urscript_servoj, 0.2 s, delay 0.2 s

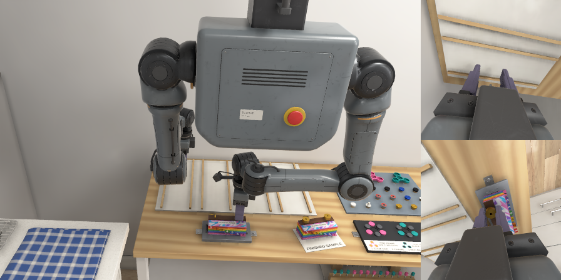R joints 3 15 -86 106 67 -94 119, 152 6 839, 0 0 -100, -99 16 0, 23. L joints 3 -2 4 91 -32 -94 -62, 442 219 849, 0 0 -100, -100 0 0, 47. Torso joints 558. Base. Camera -809 143 1692, 86 -2 -51, 0 -100 5
servoj([0.0524, 0.2597, -1.5052, 1.8527, 1.1634, -1.6484, 2.0773]) # right
rq_move(192) # right
servoj([0.0522, -0.0378, 0.0729, 1.5874, -0.5526, -1.6490, -1.0866]) # left
rq_move(127) # left
set_torso([0.558])
set_base([0.000, 0.000, 0.0000])

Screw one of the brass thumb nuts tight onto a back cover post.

servoj([0.0462, 0.2582, -1.5003, 1.8475, 1.1637, -1.6433, 2.0721]) # right
rq_move(162) # right
